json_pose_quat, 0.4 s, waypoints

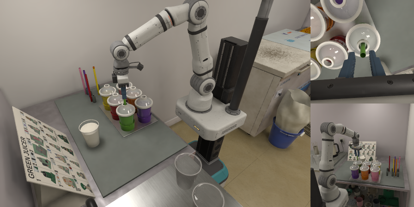R 512 -85 233, 1 0 -100, 31 95 0, 27. Base. Camera 803 656 757, -43 -68 -59, -84 54 1
{"arm": {"position": [0.512, -0.085, 0.233], "rotation": [0.004, 0.156, 0.988, -0.001], "gripper": 0.027}, "base": [0.000, 0.000, 0.000]}

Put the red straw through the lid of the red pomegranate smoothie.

{"arm": {"position": [0.530, -0.148, 0.263], "rotation": [-0.002, 0.157, 0.988, 0.001]}, "base": [-0.001, 0.000, 0.000]}
